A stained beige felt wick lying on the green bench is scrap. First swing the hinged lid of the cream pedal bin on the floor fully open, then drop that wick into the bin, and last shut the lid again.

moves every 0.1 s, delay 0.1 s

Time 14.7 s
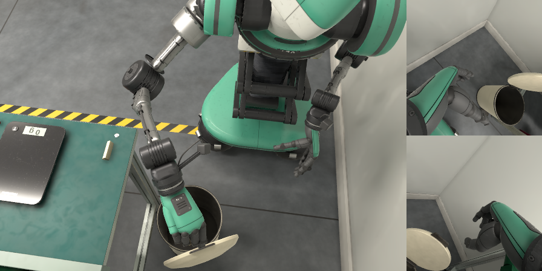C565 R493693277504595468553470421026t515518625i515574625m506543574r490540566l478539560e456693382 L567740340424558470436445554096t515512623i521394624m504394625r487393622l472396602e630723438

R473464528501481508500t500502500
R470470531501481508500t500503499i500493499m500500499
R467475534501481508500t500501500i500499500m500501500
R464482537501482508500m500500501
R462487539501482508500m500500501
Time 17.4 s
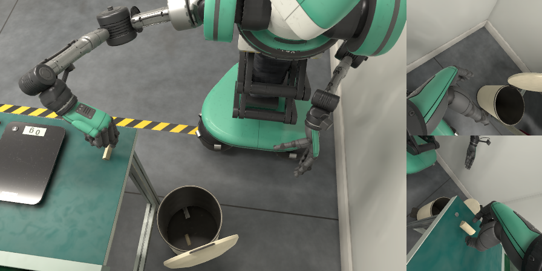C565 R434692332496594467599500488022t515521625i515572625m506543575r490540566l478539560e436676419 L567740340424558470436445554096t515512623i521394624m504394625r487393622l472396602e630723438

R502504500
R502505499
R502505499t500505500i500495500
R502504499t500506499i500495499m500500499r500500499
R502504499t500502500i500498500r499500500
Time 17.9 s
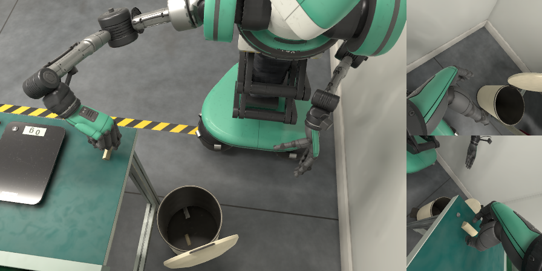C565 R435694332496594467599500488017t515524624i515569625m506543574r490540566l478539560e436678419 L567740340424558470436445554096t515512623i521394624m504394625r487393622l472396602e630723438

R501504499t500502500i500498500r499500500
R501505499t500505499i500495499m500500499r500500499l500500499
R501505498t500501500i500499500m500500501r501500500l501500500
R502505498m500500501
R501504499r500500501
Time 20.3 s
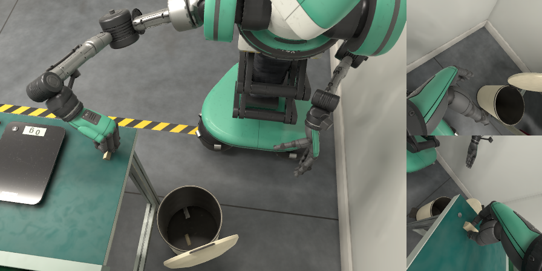C565 R436696331496594467599500488002t515535625i516560626m506543574r490540566l479539559e437679419 L567740340424558470436445554096t515512623i521394624m504394625r487393622l472396602e630723438

Rm500500497r500500497
Rt501508498i501493498m500500497r500500497l501501497
Rt501504499i501496499m500500497
Rm500500497r500500497
Rt501505498i501495498m500500497r500501498l500501498
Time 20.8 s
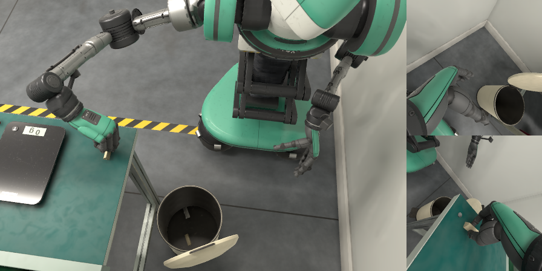C565 R435696331496594467599500488000t515536624i516558625m506544569r490540561l479540555e437679419 L567740340424558470436445554096t515512623i521394624m504394625r487393622l472396602e630723438

R500496500t501506498i501494498m500500497r500501498
R501487499t501507498m500500497
R508476496500501500500t500504499i500497499r500501499
R521469490500506498500m500500501l500500501
R534473483499511496500r500501501
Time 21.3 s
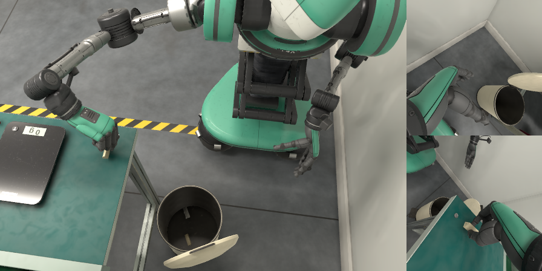C565 R436692330496595468599500487000t515536624i516558625m507544565r490541559l479541553e436677418 L567740340424558470436445554096t515512623i521394624m504394625r487393622l472396602e630723438

R542486478498516495500l500499501
R545499476498518494500
R544508477498519493500
R540513479498519492500t501504499i501496499m500500501e504512503
R536518481498520492500i501495499
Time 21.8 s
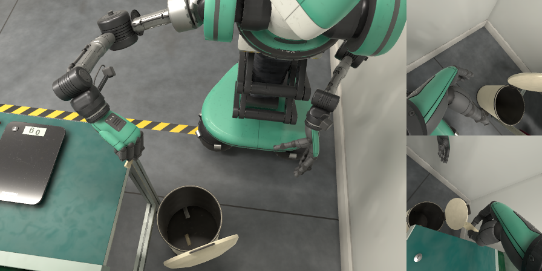C565 R458687319495594467591490459000t515536624i516559625m507544567r490542560l478540554e437679417 L567740340424558470436445554096t515512623i521394624m504394625r487393622l472396602e630723438

R531522483498520492500t501505499
R527527486498520493500m500500499r499500499l500501500
R523529488498520493500
R520530490498520493500
R517530492497519493500
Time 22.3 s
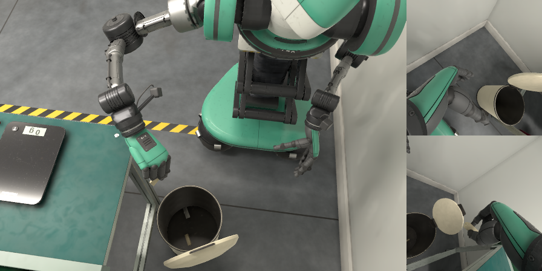C565 R472699312496594467569479431000t515536624i516558625m507544567r490542559l478541554e439686420 L567740340424558470436445554096t515512623i521394624m504394625r487393622l472396602e630723438

R514532494498519493500
R511532496498519493500
R510532497498519493500t501504499i500496499
R508533498498520493500
R507533499498520493500m500500501r500500501l501499500
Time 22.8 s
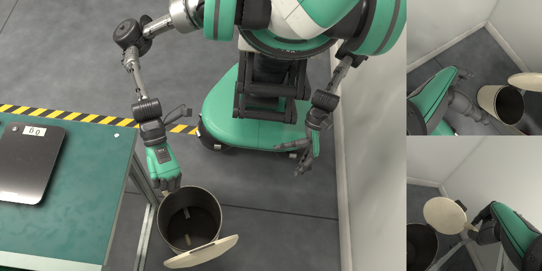C565 R479715309496594465540470413000t515536624i516558626m507544567r490542559l478541554e446698425 L567740340424558470436445554096t515512623i521394624m504394625r487393622l472396602e630723438

R505534500499520494500
R504534500499519494500
R504535500498519494500
R503536500498520494500
R503537501499520494500t500505499i501495499
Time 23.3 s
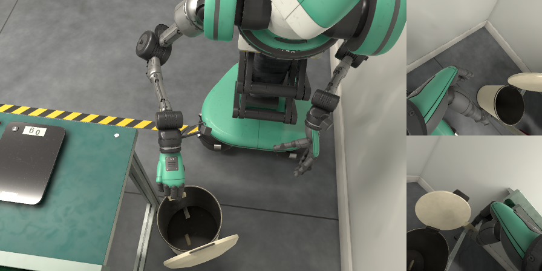C565 R481731309496594465508465407000t516536624i516559626m507544568r490542560l479540554e459712428 L567740340424558470436445554096t515512623i521394624m504394625r487393622l472396602e630723438

R502537501499520494500i501494498
R503539502498519494500t500506498m500500499r500500499
R502540502498519494500l500501500
R502541503499520493500l500501499
R502543503499520493500i501495499e542512501
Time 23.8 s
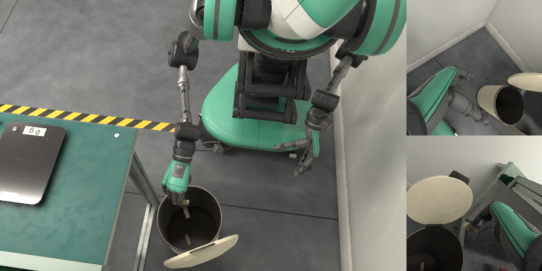C565 R482751310495593465472464411000t515537624i516558625m507544567r490542559l478540554e483726433 L567740340424558470436445554096t515512623i521394624m504394625r487393622l472396602e630723438

R503546503499520494500i501494499e526507499
R503550503499519494500t501505499i501495499e515504495
R504552501499517495500t501504499l501500501e508502491
R504555499499511496500m500500501r500500501e496501486
R503555497499505498500l501499501e488500482
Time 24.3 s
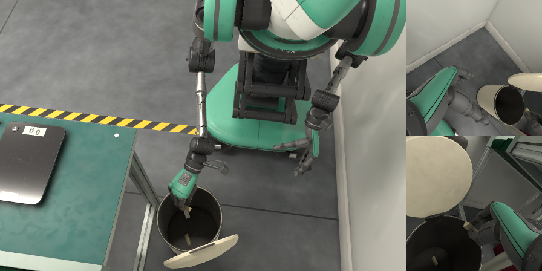C565 R484778311494594465439469427000t515537624i516558626m507544567r490542559l478541554e496729430 L567740340424558470436445554096t515512623i521394624m504394625r487393622l472396602e630723438

R501551496e490501481
R501542496500501500500e493500481
R501531497e495500484
R501519498t500506498i500494498e498499489
Ri500495498
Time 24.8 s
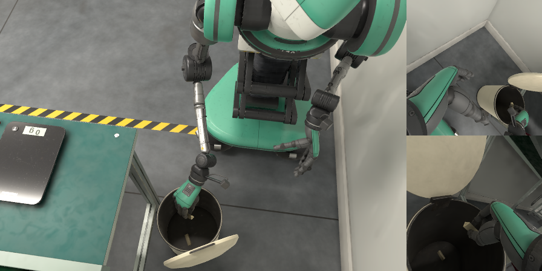C565 R485800309493593465437469429000t516537624i516558626m507544568r490542560l479540554e493729421 L567740340424558470436445554096t515512623i521394624m504394625r487393622l472396602e630723438

Rt501505499i500496499
hold
Rt501504499
R500500500
Rt500501500i501500500m500500503
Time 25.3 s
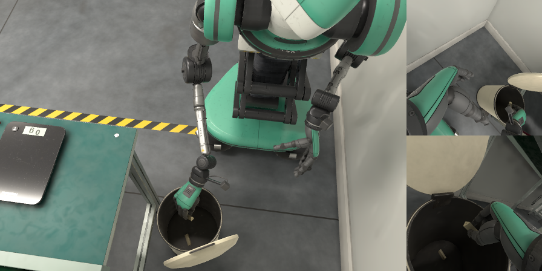C565 R485801309493593465437469429000t516537624i516558626m507544568r490542560l479540554e493729421 L567740340424558470436445554096t515512623i521394624m504394625r487393622l472396602e630723438

Rt500487503i499516503m499499517r500495507l501499503
Rt500472503i501531502m498513542r499502536l502496520
Rt500462501i503542498m497544553r496535560l499511545
Rt500464497i504531496m498557540r495560553l494546549
Rt500475495i505517496m499545516r499560526l490564529
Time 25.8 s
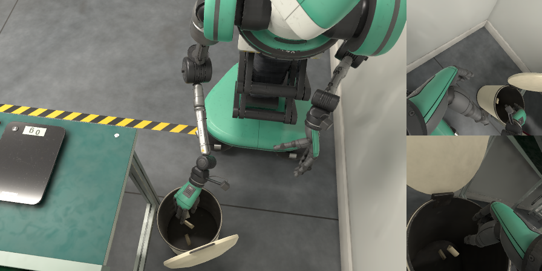C565 R485801309493593465437469429043t515513628i516587628m505555609r489542596l480535576e493729421 L567740340424558470436445554096t515512623i521394624m504394625r487393622l472396602e630723438

Ri503508498m500520502l493551505
Rm500512499r502515498l499525495
Rr500508499l501508497
Rl501504498
Rl500503498
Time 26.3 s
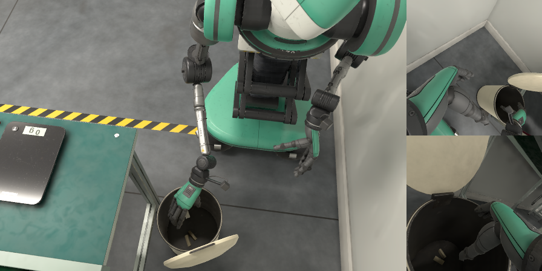C565 R485801309493593465437469429096t515488623i521606624m504605625r488606622l472602604e493729421 L567740340424558470436445554096t515512623i521394624m504394625r487393622l472396602e630723438

hold
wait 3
R500489500t500511502i500491502m500496500r500496500l499495502
R500476499500499500500t500517502i500486502m500490500r500490500l500491504
R500460498500496501500t500517501i500485501m500488500r500489499l500489505
R500450497500492502500t500513500i500490500m500488500r500490499l500488502
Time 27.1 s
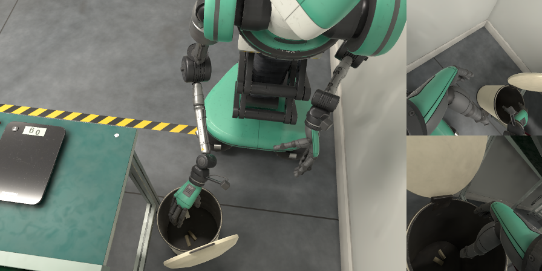C565 R485795309494593465437469429082t516500625i521595626m504599625r487600622l473592608e490729424 L567740340424558470436445554096t515512623i521394624m504394625r487393622l472396602e630723438

R501443497500487503500t499512500i500491499m500488500r500489500l499488501e464489511
R501441496500483503500t499514500i500490500m500488500r500487500l500490500e455484507
R501443497500481504500t500513500i500489500m500488500r500487500l500492499e451478503
R501444497500480504500t500504500i500488500m500488500r500488500l500497500e450473499
R501445497500480504500t500502500i500495500m500489500r500490500l500497500e450468495
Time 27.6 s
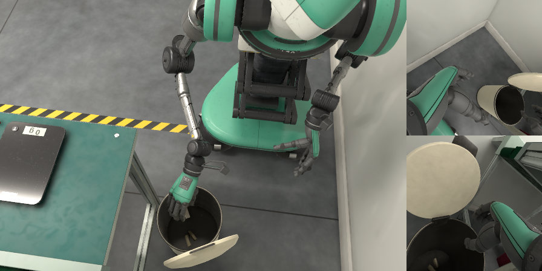C565 R485767307497593464460466415045t515519624i521579626m504581625r487581621l473576609e469720427 L567740340424558470436445554096t515512623i521394624m504394625r487393622l472396602e630723438

R502446496500479504500t500502500i500495500m500495500r500495500
R502446493500479504500m500497500r500496500
R503447489500480504500i500496500
R505447483500480504500i500499500
R507449477501481504500
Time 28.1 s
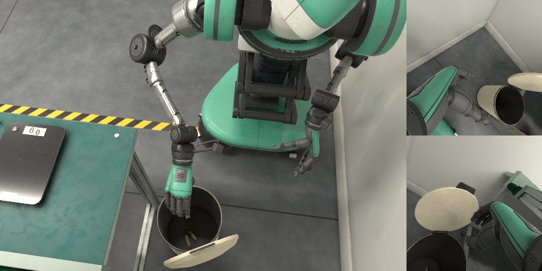C565 R487740303503593464494464407036t515521624i521572626m504572625r488573622l473575609e448701419 L567740340424558470436445554096t515512623i521394624m504394625r487393622l472396602e630723438

R511456466500482503500
R514466457500484503500
R518482450500490501500
R519497449500496500500
R517514458
